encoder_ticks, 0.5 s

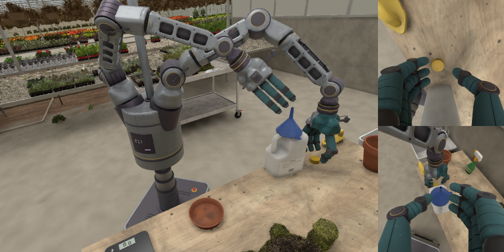R joints -52 65 41 86 134 -24 -90, 115 743 391, -19 67 -71, 95 32 5, 49, tips 0 -40 232, 37 37 235, 0 37 235, -37 37 235. L joints -62 -43 -136 82 -38 48 138, 19 955 69, 1 0 -100, 91 42 1, 70, tips 0 51 232, 37 -48 234, 0 -48 234, -37 -48 234. Torso joints 242. Camera 1056 690 784, -81 -34 -49, -33 94 -10
1452,2783,2514,3025,3572,1777,1020,49,0,-40,232,37,37,235,0,37,235,-37,37,235,1344,1563,498,2976,1611,2599,3623,70,0,51,232,37,-48,234,0,-48,234,-37,-48,234,242

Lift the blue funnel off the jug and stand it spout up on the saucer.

1434,2809,2502,2999,3567,1784,1021,43,0,-36,231,37,35,234,0,35,234,-37,35,234,1344,1562,498,2975,1612,2601,3622,71,0,51,232,37,-48,234,0,-48,234,-37,-48,234,241
